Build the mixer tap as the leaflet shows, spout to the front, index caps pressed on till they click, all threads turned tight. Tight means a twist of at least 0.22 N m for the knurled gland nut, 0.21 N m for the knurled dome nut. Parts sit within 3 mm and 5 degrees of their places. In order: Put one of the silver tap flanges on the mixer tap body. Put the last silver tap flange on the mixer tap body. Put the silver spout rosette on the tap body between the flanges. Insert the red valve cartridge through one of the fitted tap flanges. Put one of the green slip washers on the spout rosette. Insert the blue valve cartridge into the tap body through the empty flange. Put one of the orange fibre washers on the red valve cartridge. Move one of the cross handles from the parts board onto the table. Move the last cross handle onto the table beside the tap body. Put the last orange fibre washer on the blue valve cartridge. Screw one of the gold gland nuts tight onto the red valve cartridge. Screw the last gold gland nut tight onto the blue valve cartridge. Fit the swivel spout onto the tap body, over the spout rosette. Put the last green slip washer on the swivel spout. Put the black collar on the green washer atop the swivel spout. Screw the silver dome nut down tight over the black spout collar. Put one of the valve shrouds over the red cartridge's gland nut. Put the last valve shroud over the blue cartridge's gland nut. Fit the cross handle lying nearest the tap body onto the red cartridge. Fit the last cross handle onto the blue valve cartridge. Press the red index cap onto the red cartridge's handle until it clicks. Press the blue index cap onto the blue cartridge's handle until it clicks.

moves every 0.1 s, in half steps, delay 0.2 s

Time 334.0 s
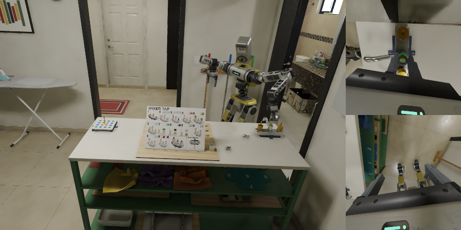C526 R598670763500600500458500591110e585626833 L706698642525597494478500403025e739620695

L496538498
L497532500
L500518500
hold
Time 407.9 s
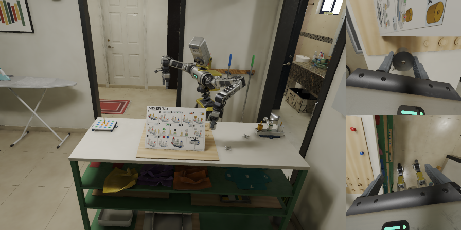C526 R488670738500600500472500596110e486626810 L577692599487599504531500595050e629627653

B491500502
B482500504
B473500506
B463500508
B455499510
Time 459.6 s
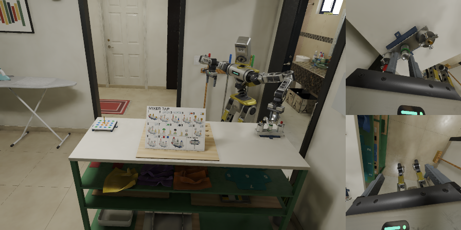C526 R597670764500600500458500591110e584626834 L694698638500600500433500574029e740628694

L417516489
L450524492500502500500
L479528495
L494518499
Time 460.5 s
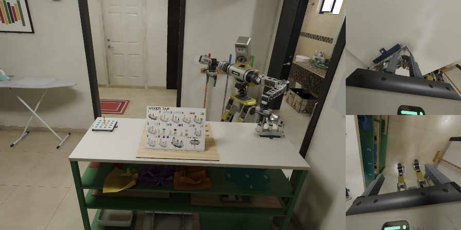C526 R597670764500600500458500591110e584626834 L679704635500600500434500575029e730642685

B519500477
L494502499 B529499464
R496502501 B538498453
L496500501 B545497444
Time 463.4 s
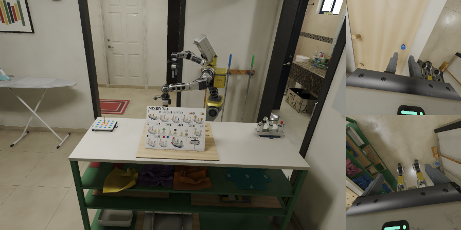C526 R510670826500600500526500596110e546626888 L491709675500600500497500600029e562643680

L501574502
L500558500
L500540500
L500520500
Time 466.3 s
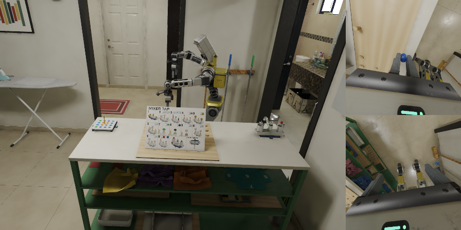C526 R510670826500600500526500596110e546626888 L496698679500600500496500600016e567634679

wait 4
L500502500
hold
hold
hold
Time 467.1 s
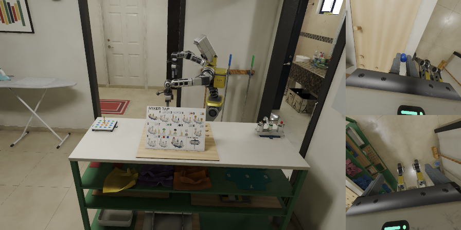C526 R510670826500600500526500596110e546626888 L496698679500600500496500600016e567634679

B497500503
B491500511
B482500523
B472499536
L505500496 B462498547
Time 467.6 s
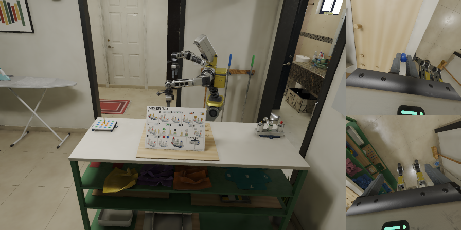C526 R513670822500600500523500597110e547626885 L503698674501600500493500600016e575634677

R503498498 B455498556
L504498499 B449497563
R500500497 L502498499500498500500 B444496569
R502500499 L503498500 B441496574
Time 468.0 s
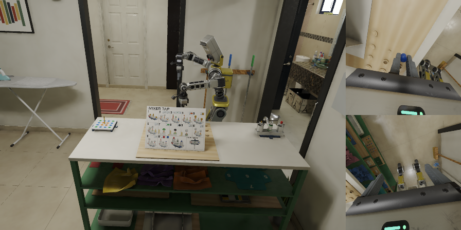C526 R527670805500600500509500600110e553626870 L538698657500600500479500598016e615634670

B440496576
B440496576
B441496574
B444496570
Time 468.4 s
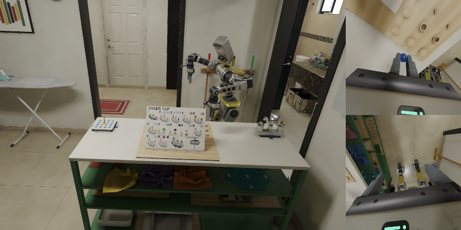C526 R558670780500600500484500599110e565626851 L606698640500600501454499589016e671634671

B449497564
L498500501499500498500 B456497556
B463498547
L496500501 B471499537
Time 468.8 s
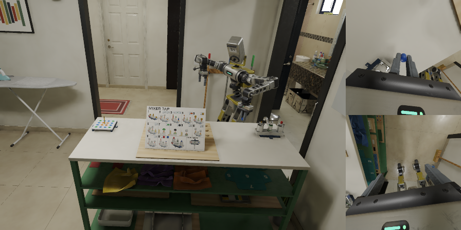C526 R583670768500600500467500594110e578626838 L655698639500600500439499579016e718634682

R497500502 B480500525
L496502498 B490500512
R496502501 L494502499
hold
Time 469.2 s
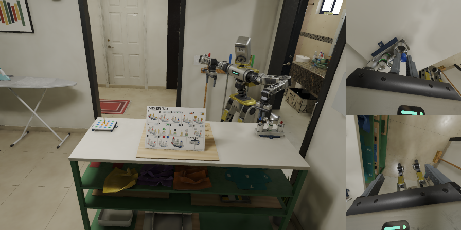C526 R598670764500600500457500590110e584626834 L682698642500600500431500573016e736634690

L497500500500502500500
hold
hold
hold
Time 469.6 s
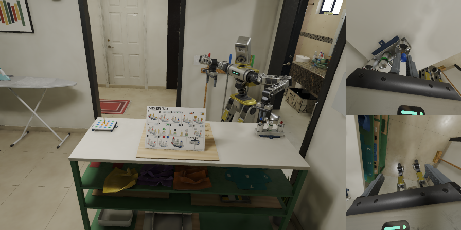C526 R597670764500600500457500590110e584626834 L682698642500600500432500573016e735634689

hold
L501504492
L502508486
L503506490
hold
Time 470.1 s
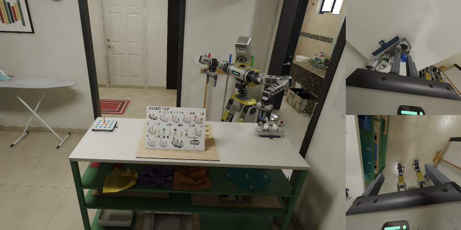C526 R597670764500600500457500590110e584626834 L682698641500600500432500573016e735635689

L500500500
hold
hold
hold
hold
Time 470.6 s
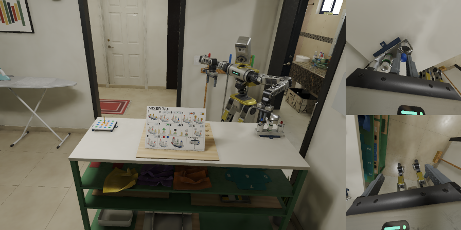C526 R597670764500600500457500590110e584626834 L682699640500600500432500573016e735636688

hold
hold
L499498498
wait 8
L503508510
L507514520
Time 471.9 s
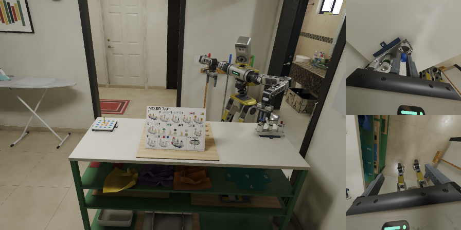C526 R597670764500600500457500590110e584626834 L682699640500600500432500573016e735636688

L506516515
L502514506
L498510501
hold
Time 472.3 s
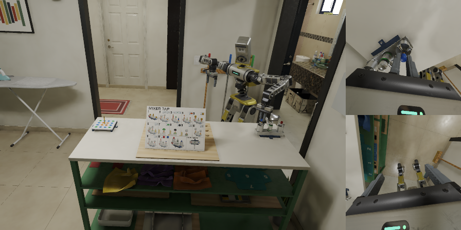C526 R597670764500600500457500590110e584626834 L683702643500600500432500573016e736634690

hold
L500500500
L500502500
L500508500
L500514500
L500512500
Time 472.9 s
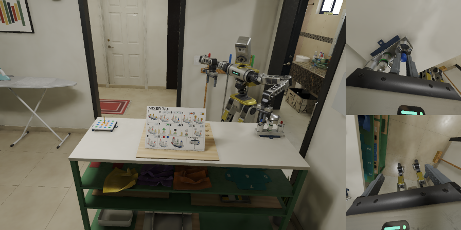C526 R597670764500600500457500590110e584626834 L683703643500600500432500573016e736634689

hold
hold
L500508500
L500514500
L500520500
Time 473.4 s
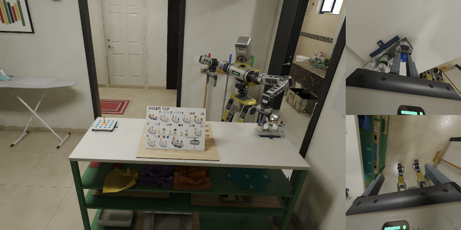C526 R597670764500600500457500590110e584626834 L683705643500600500432500573016e736634689

L500526500
L500530500
L500532500
hold
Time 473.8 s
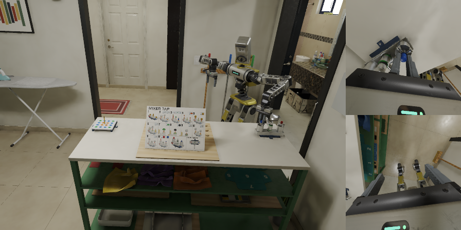C526 R597670764500600500457500590110e584626834 L683705643500600499432500573016e736634689

L500532500
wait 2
L500524500
L500516500
L498510501
L498502501
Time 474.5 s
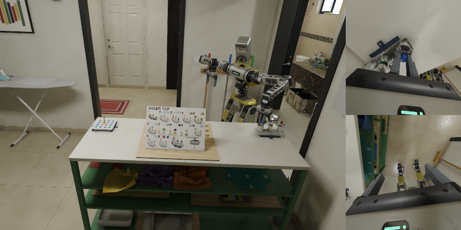C526 R597670764500600500457500590110e584626834 L683705643500600499432500573016e736634689

hold
hold
hold
L500502500502500499510
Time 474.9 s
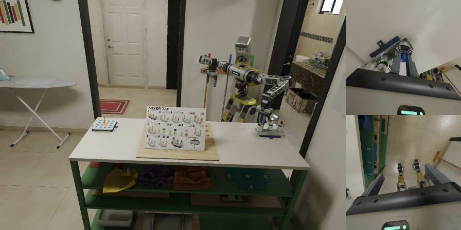C526 R597670764500600500457500590110e584626834 L683705643500600500432500573016e736634689

L500502500502500499509
hold
L500498500
hold
hold
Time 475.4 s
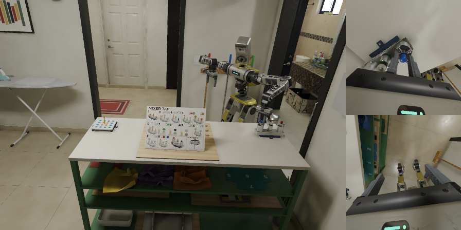C526 R597670764500600500457500590110e584626834 L683705643501600500432500573025e736635689

hold
L502480499500500500525
L501456502
L501432512
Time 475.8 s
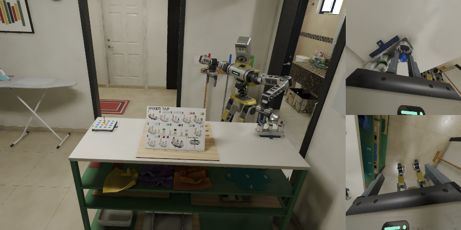C526 R597670764500600500457500590110e584626834 L683702643501600500432500573025e736634689

L502414526
L506406545
L511408562
L510416565
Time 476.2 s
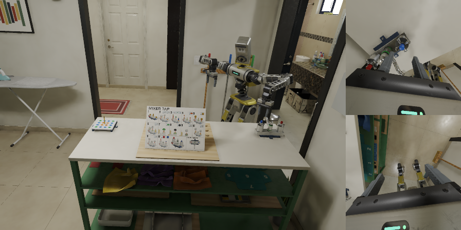C526 R597670764500600500457500590110e584626834 L684683650501600500432500573050e740628693

L508426558
L508446544
L505464531
L502482516
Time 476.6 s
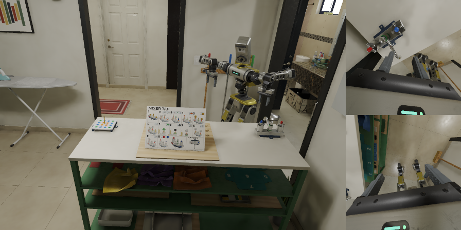C526 R597670764500600500457500590110e584626834 L686669661501600500432500573050e745620701

hold
hold
hold
hold
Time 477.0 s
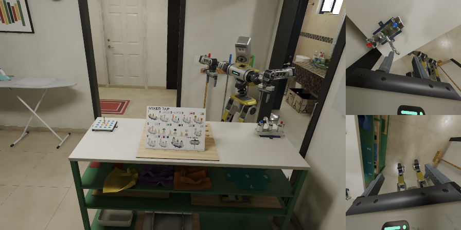C526 R597670764500600500457500590110e584626834 L686668663501600500432500573050e746619702

hold
hold
hold
hold
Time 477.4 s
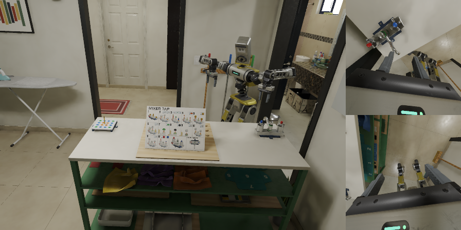C526 R597670764500600500457500590110e584626834 L686668663501600500432500573050e746619702

hold
hold
hold
hold
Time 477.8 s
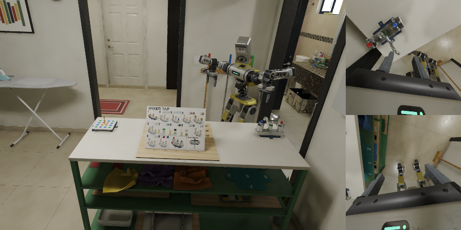C526 R597670764500600500457500590110e584626834 L686668663501600500432500573050e746619702

done
